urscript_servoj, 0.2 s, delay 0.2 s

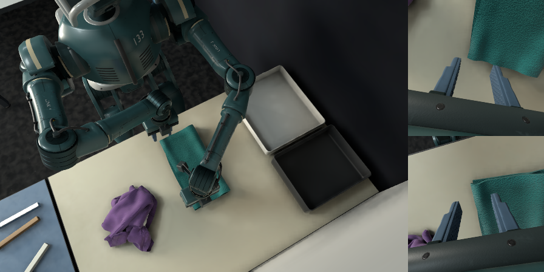R joints 104 5 -110 117 -84 74 -72, 287 5 837, 0 -12 -99, 0 99 -12, 45. L joints 86 10 -94 63 93 -79 -128, 553 10 837, 0 -12 -99, 1 99 -12, 45. Torso joints 318. Base. Camera 747 -44 1807, -36 17 -92, 47 88 -2
servoj([1.8068, 0.0892, -1.9265, 2.0345, -1.4638, 1.2912, -1.2608]) # right
rq_move(151) # right
servoj([1.5089, 0.1734, -1.6353, 1.0966, 1.6264, -1.3776, -2.2343]) # left
rq_move(151) # left
set_torso([0.318])
set_base([0.000, 0.000, 0.0000])

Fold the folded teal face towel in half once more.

servoj([1.8104, 0.1690, -1.9226, 2.0228, -1.4567, 1.2724, -1.2311]) # right
servoj([1.5100, 0.1968, -1.6264, 1.1014, 1.6393, -1.3911, -2.1803]) # left
